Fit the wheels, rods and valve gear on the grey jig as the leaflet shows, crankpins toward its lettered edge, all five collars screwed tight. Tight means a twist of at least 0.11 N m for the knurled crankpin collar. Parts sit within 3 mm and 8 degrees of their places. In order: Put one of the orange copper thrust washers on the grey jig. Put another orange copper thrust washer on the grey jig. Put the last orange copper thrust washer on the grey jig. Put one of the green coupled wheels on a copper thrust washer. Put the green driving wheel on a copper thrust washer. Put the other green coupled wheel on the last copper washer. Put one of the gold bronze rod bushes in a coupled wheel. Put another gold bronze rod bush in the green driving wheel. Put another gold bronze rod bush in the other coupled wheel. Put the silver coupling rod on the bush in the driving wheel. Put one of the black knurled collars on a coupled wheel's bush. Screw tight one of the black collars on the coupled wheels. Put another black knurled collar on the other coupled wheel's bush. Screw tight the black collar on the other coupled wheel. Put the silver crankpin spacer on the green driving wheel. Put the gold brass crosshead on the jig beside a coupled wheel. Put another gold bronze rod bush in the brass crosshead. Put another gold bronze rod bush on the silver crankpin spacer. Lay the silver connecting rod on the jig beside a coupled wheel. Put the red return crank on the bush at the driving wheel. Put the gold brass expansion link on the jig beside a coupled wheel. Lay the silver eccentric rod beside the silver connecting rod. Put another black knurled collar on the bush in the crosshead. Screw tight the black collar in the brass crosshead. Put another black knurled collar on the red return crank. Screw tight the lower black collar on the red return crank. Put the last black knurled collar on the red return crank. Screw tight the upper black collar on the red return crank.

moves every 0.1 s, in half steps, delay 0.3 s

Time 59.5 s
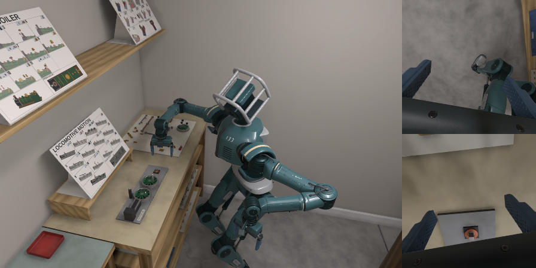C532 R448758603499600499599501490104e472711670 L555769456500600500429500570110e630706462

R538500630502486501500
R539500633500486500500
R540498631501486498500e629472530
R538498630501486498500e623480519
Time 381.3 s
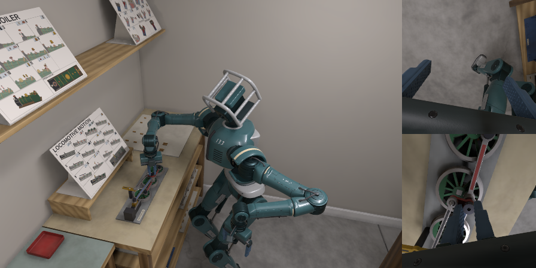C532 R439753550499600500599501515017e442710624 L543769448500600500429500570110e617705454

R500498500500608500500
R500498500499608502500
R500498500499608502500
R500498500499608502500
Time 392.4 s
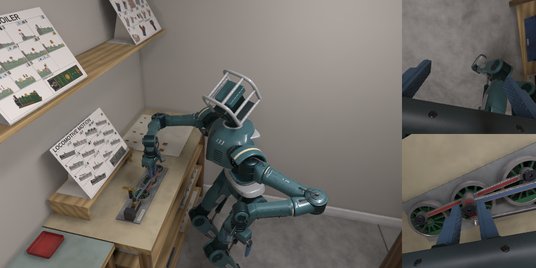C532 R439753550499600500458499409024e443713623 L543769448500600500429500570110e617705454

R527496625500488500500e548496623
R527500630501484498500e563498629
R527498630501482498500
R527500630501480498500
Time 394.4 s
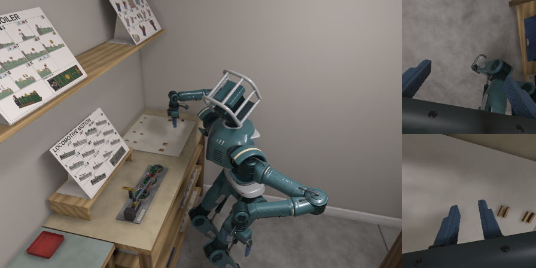C532 R463749676499600499527499404029e538698688 L543769448500600500429500570110e617704454

R526502627502480499500e500500500
R524506618502484499500e486502505
R520514605502486501500e480504507
R515530585502490501500e482506506
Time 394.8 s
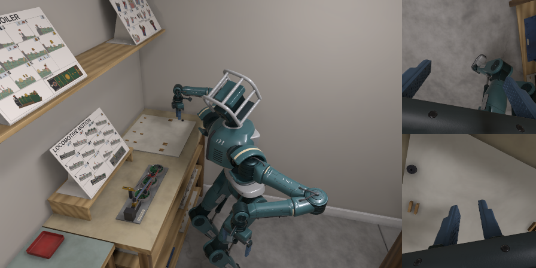C532 R468749703499600499542500409029e541699687 L543769448500600500429500570110e617705454

R511542561502492501500e484514506
R505548536502494501500 Le500498500
R501548519502496501500
R500536506
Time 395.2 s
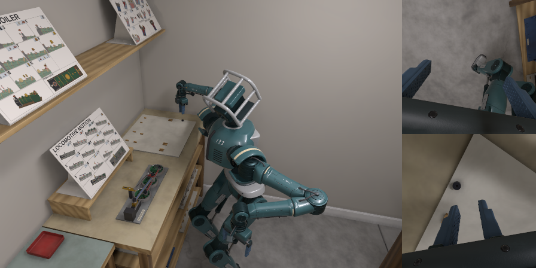C532 R472752722499600499549500413029e539699688 L543769448500600500429500570110e617705454

R500522500500498500500
R498512499
R498506499
hold
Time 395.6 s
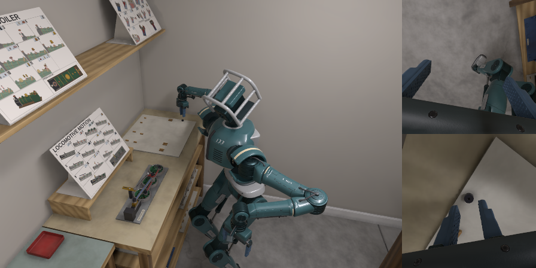C532 R473761727499600500551501414029e537703688 L543769448500600500429500570110e617705454

hold
hold
R500518500
R500536500501502498500
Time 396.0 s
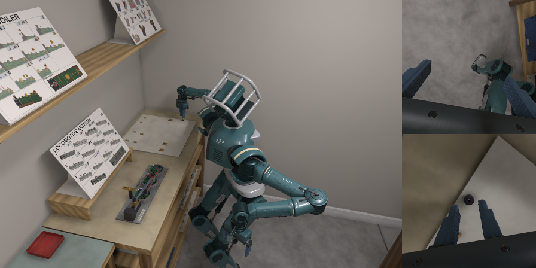C532 R472763727498600500552500415029e537703688 L543769448500600500429500570110e617705454

R498540499
R500532500
R502518501
hold
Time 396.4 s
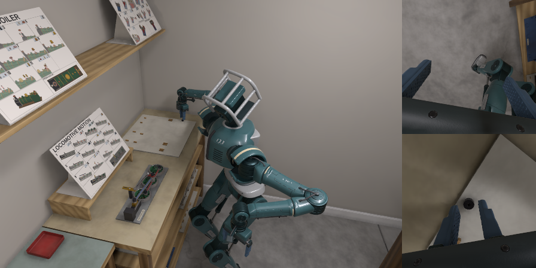C532 R472769727499600500551500414029e536704688 L543769448500600500429500570110e617705454

hold
R500500500500500500478
hold
hold
hold
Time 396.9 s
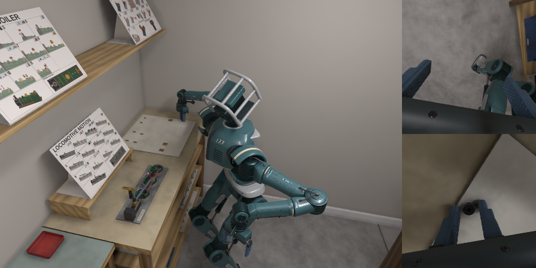C532 R472771727499600500551500414029e536704688 L543769448500600500429500570110e617705454

hold
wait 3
R500494500
R500484500500498500500
R499456498500494500500
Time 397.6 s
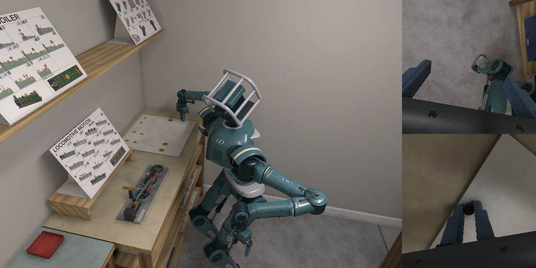C532 R472771727499600500551500414017e536705688 L543769448500600500429500570110e617705454

R496426491500488500500
R493402473500478500500e514478495
R486394451500468500500e516480494
R480418420498460499500e514486495
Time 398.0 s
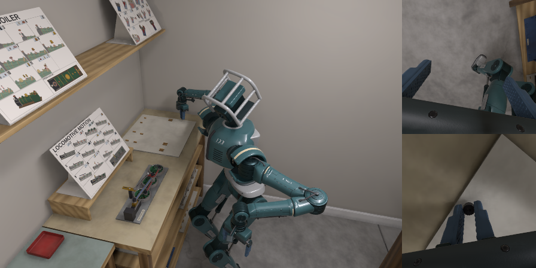C532 R472762727499600500555500416017e536701688 L543769448500600500429500570110e617705454

R473448393498454499500
R468478380498450499500
R468494371499444498500
R467500369498440499500e486508505
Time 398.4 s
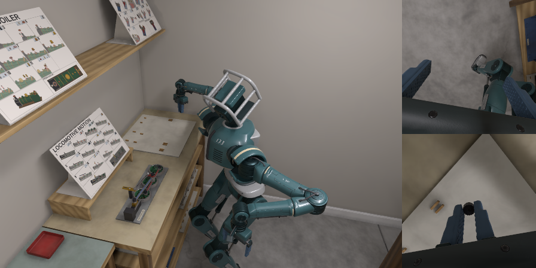C532 R470746714499600500572501431017e539699687 L543769448500600500429500570110e617705454

R467502369498436499500e475510508
R467502367498434499500e462510511
R467502367498432499500e445506512
R467500369498430499500e430504512
